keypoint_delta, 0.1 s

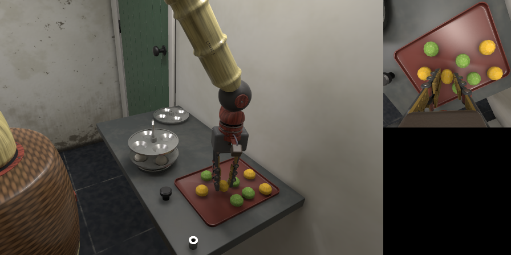R 116 510 590, 0 100 0, 99 0 11, 31. Base. Camera 1323, 2 49 87, 100 -4 0

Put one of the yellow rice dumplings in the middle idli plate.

R467474517505499502496500499 B500500500
